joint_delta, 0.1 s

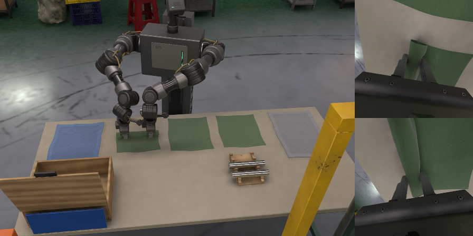R joints 103 1 -128 66 -73 38 42, 566 -140 26, -26 -9 -96, 91 31 -28, 31. L joints 102 -6 -121 69 -62 38 97, 523 -12 26, -27 -9 -96, 91 30 -28, 31. Torso joints 636. Base. Camera 1856 409 1259, -76 -16 -63, -21 98 1

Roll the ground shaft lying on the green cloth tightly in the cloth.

R508511501539503500521490 L499508518529496488524469 B500500500
